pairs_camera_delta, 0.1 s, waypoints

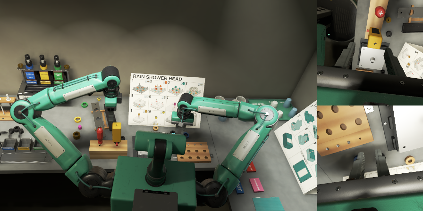R 111 135 1603, -10 72 69, -99 -10 -3, 21. L -213 37 1363, -10 72 68, -8 -69 72, 58. Base. Camera 1306, 9 -72 -69

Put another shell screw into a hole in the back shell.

R: position x=+56 y=+40 z=+24 rotation rx=+0.0 ry=-0.2 rz=-0.3 | L: position x=-1 y=+1 z=+0 rotation rx=+0.0 ry=+0.2 rz=-0.3 | base forward=+0 left=+0 turn_left=+0.0
